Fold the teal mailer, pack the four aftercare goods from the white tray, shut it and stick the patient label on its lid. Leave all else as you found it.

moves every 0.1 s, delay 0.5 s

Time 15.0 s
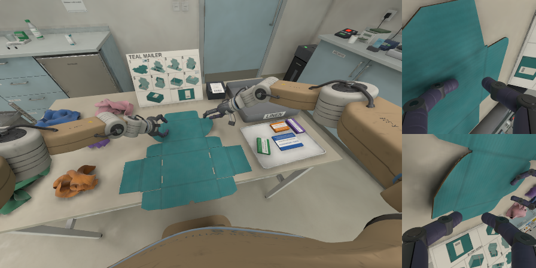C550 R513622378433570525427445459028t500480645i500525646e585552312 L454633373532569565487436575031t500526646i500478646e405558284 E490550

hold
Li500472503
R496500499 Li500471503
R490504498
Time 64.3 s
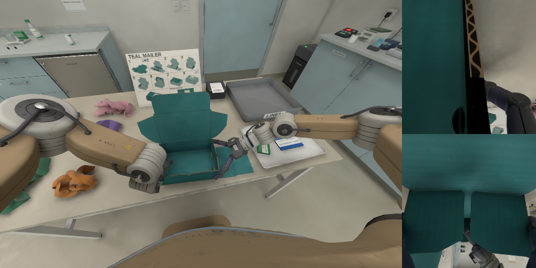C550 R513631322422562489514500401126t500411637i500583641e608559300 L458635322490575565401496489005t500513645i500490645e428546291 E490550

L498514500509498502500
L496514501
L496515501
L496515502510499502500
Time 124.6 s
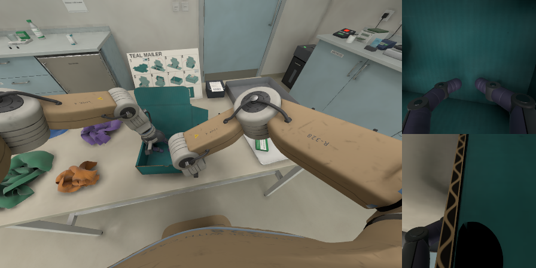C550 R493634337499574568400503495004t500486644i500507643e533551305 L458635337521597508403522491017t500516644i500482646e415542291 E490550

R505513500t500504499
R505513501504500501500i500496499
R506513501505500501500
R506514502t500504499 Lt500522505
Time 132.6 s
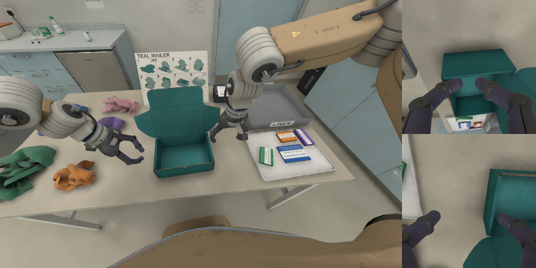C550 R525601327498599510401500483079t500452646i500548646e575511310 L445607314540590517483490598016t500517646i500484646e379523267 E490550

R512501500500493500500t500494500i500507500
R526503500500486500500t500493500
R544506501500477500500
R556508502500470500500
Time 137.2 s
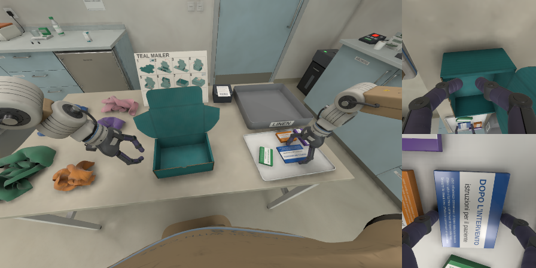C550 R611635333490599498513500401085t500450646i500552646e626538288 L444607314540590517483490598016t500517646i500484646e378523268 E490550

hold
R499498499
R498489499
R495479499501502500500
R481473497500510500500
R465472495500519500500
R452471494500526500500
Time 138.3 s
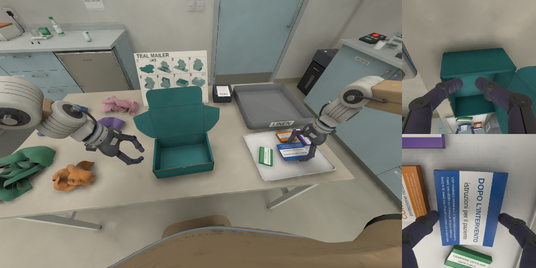C550 R607629333489599499507500400081t500451646i500549647e627535286 L444607314540590517483490598016t500517646i500484646e378523267 E490550

R437479493500532501500e462478530
R437484493499532501500e455480531
R436487493499532501500e447483531
R436492493499531501500e440485528
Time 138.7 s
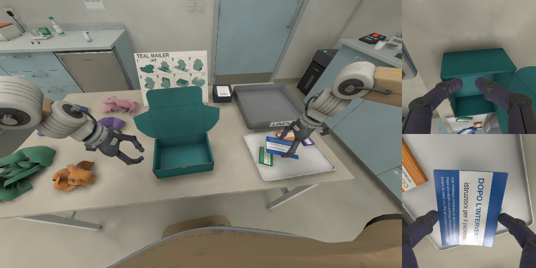C550 R586618331491599504466501406081t500451646i500549647e625532289 L444607314540590517483490598016t500517646i500484646e378523268 E490550

R437495493500530501500e437487523
R435496494500529501500e433493519
R435497494500525501500e431494512
R435498496500518501500e431494505
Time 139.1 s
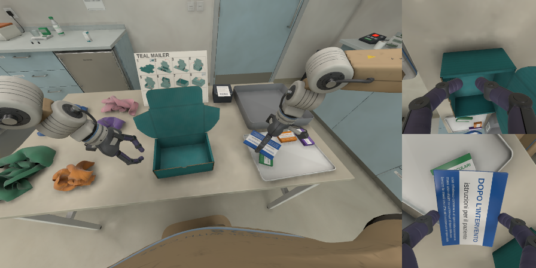C550 R557610329493599508424500434081t500451646i500549647e605521304 L444607314540590517483490598016t500517646i500484646e379523268 E490550

R436499498500512501500e432497499
R437500500
R437503501501502501500
R442510501
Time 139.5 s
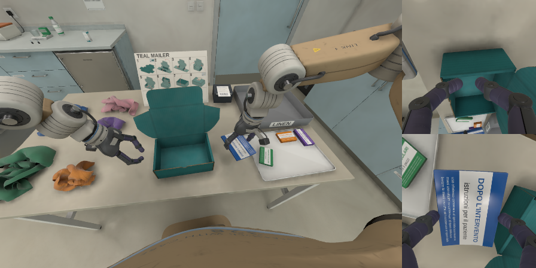C550 R531608327497599510405500470081t500451646i500549647e578517312 L445607314540590517483490598016t500517646i500484646e379523267 E490550

R450521502
R469536504
R488547504
R499545504
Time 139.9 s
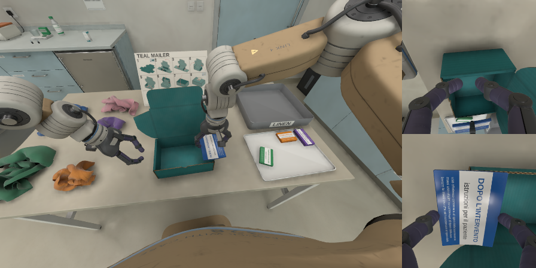C550 R508608327499600510401500485081t500451646i500549647e557516311 L445607314540590517483490598016t500517646i500484646e379523267 E490550

R502534503
R502524501
R502516500t500506500i500492500
R502508499t500502500i500497500
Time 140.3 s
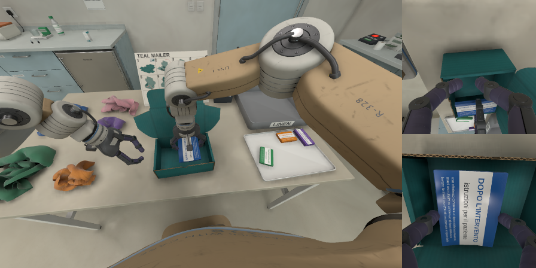C550 R487617328499599510401500485081t500451646i500549647e536526306 L445607314540590517483490598016t500517646i500484646e380523268 E490550

Rt500499500i500501500
Rt500497500i500503500
R502499499t500495500i500504500
Rt500493500i500507500
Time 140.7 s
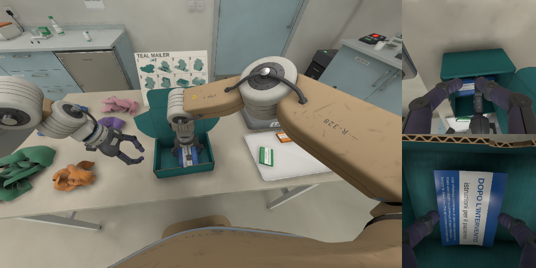C550 R486633329498599510401500485081t500451646i500549647e533537305 L445607314540590517483490598016t500517646i500484646e379523267 E490550

Rt500495500i500505500
hold
hold
hold
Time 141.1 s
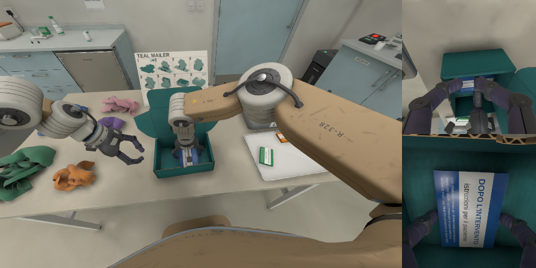C550 R486635329498599511401500485087t500448646i500552647e533539305 L445607314540590517483490598016t500517646i500484646e379523267 E490550

R501497499
R501490498
R502479498
R503464496
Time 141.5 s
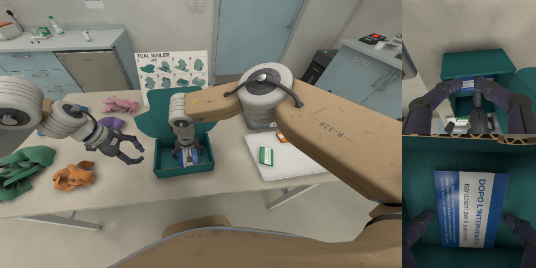C550 R486635329498599511401500485098t500442646i500557647e533539305 L445607314540590517483490598016t500517646i500484646e379523267 E490550

R505451495
R517448494
R532455494499500499500t500508500i500495500
R548471495t500514500i500489500e547475512
R560486496i500489500e554484512
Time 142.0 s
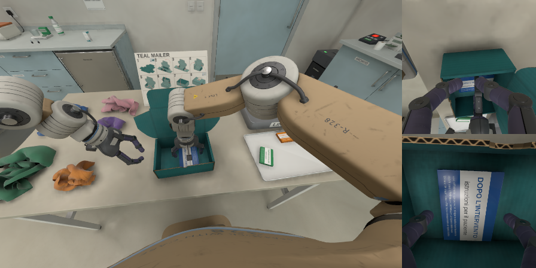C550 R487627329498599511401500485098t500442646i500557647e535534306 L445607314540590517483490598016t500517646i500484646e379523267 E490550

R566496497499501500500i500491500e560492510
R566498497499503500500
R566498498499507499500t500493500
R565497500499510499500t500499500i500491499
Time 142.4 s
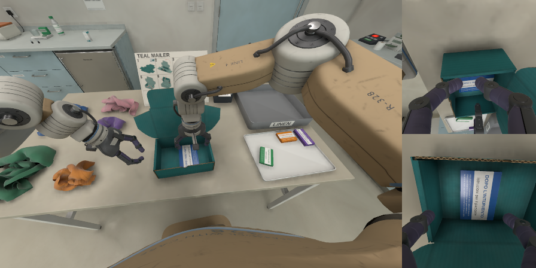C550 R498610327498599511401500485086t500450646i500552647e548520310 L445607314540590517483490598016t500517646i500484646e379523268 E490550

R565499501499513499500t500502500i500499500
R565503501500516499500t500504500i500497500e552495486
R562509502500516499500i500503500e546498484
R560515502499515500500t500501500
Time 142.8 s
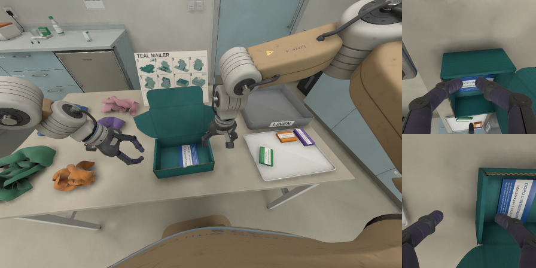C550 R524608326498599511401499489073t500454646i500544647e574518312 L445607314540590517483490598016t500517646i500484646e379523267 E490550

R559522502499514500500
R555526501500513499500
R545522501501511499500
R531515500501508499500
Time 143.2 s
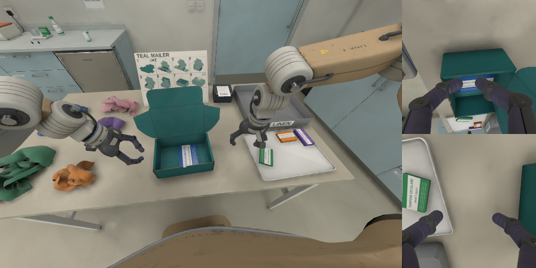C550 R547609327500599511400499507068t500456646i500541647e591517309 L444607314540590517483490598016t500517646i500484646e379523267 E490550

R516507500
hold
R500499499500500500500
hold
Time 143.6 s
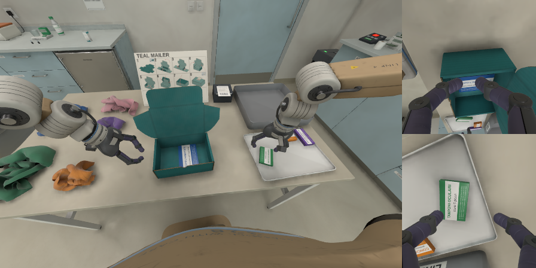C550 R571619328502600510404500527070t500456646i500542646e610523301 L444607314540590517483490598016t500517646i500484646e378523267 E490550

hold
R499498499
hold
R499503499
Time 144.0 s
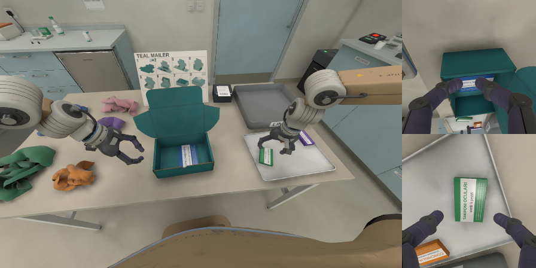C550 R577622328503599510405500532070t500456646i500543646e615527298 L444607314540590517483490598016t500517646i500484646e379523267 E490550

R499512500
R499520500
R500522500e497518505
R500520499e497518504
R500516499
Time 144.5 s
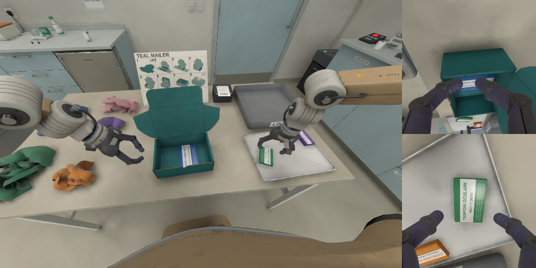C550 R577623328503599510405500532070t500456646i500543646e615527298 L444607314540590517483490598016t500517646i500484646e379523267 E490550

R500511498
hold
hold
hold
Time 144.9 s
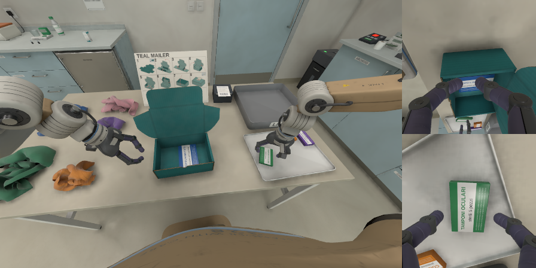C550 R577632329503599510405500532070t500456646i500543646e614534300 L444607314540590517483490598016t500517646i500484646e379523267 E490550

Rt500512500i500488500
hold
Rt500501500i500498500
Rt500503499i500494499
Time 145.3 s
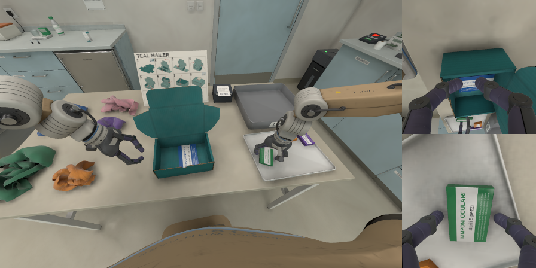C550 R577635329503599510405500532070t500456646i500543646e614535300 L444607314540590517483490598016t500517646i500484646e379523267 E490550

Rt500506498i500490498
Rt500508499i500489499
Ri500489498
Rt500507499
hold
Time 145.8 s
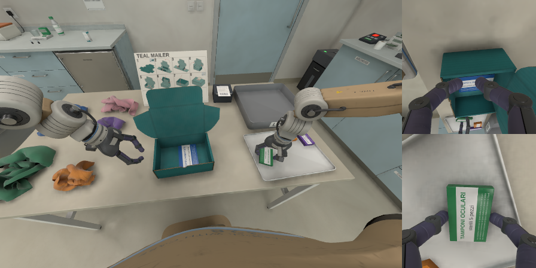C550 R577635329503599510405500532057t500463646i500536647e614535300 L444607314540590517483490598016t500517646i500484646e379523267 E490550

hold
hold
hold
hold
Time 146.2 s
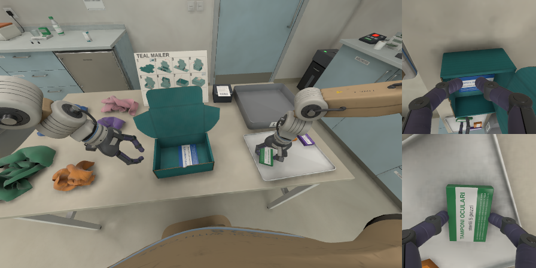C550 R577635329503599510405500532053t500465646i500534646e614535300 L444607314540590517483490598016t500517646i500484646e379523267 E490550

R500499499
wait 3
R499488499500499500500
R495477499500498500500
R481469498500495500500
R465465497500491500500
R453462497500487499500
R447462496500486499500
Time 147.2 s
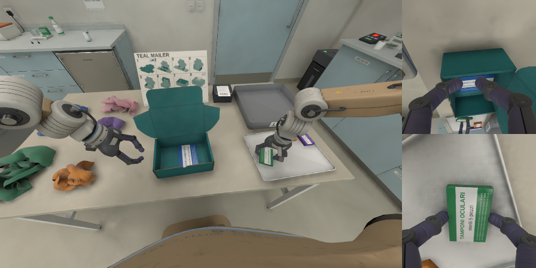C550 R577635329503599510405500531053t500465646i500534646e614535300 L444607314540590517483490598016t500517646i500484646e379523267 E490550

R443467496500485500500e453470517
R440473496500485500500e448471515
R437481496500485500500e444479513
R436490495499486501500e443492511
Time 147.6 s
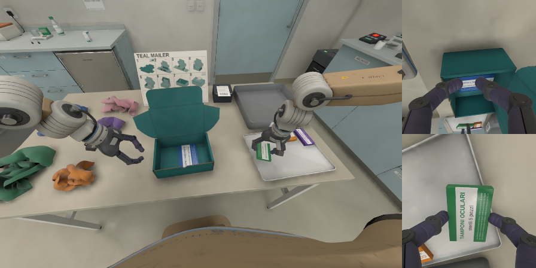C550 R564620328502599511402500519053t500465646i500534646e607527303 L444607314540590517483490598016t500517646i500484646e378523267 E490550

R435495497499488501500
R435497498500492501500
R435499499500495500500
R435501500
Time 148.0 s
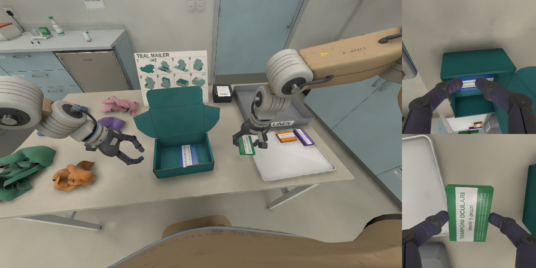C550 R540609327500599511400501498053t500465646i500534646e587517310 L445607314540590517483490598016t500517646i500484646e379523268 E490550

R436505501
R441513502e441516484
R460529504e457526488
R479543505
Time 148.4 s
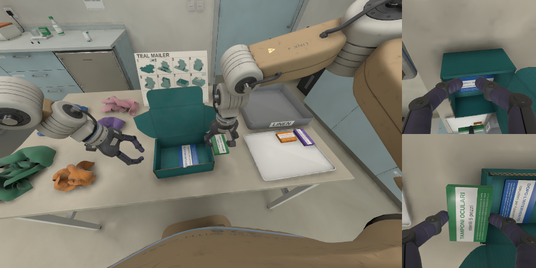C550 R516608327499599510401500486053t500465646i500534646e568516312 L445607314540590517483490598016t500517646i500484646e379523267 E490550

R493545505
R500536504
R503527502
R502518500501500501500t500505499i500492499
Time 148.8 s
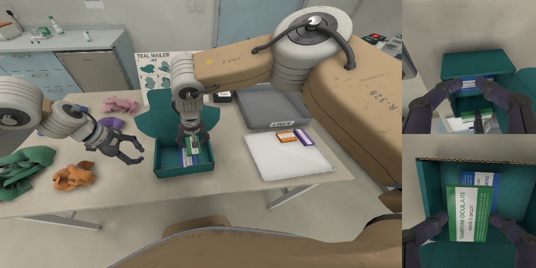C550 R489614328499600509401501485053t500465646i500534646e538524306 L445607314540590517483490598016t500517646i500484646e380523268 E490550

R502509499501500501500t500502500i500497500
Rt500499500i500501500
Rt500497500i500503500
Rt500495500i500505500
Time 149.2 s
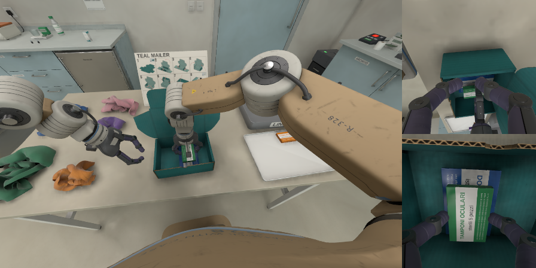C550 R486630329499600509401501485053t500465646i500534646e532536305 L445607314540590517483490598016t500517646i500484646e379523267 E490550

Rt500495500i500506500
Rt500497500i500504500
hold
R501497499
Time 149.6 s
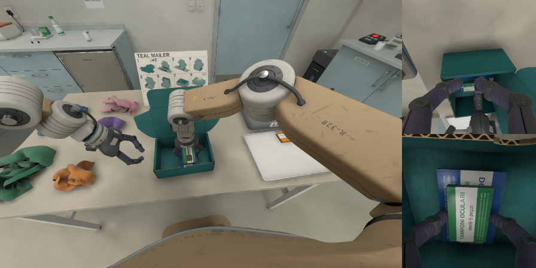C550 R486633330498599510401500485056t500463646i500535646e533538305 L445607314540590517483490598016t500517646i500484646e379523267 E490550

R502489498
R502477498
R503460496
R508449494
R526453493
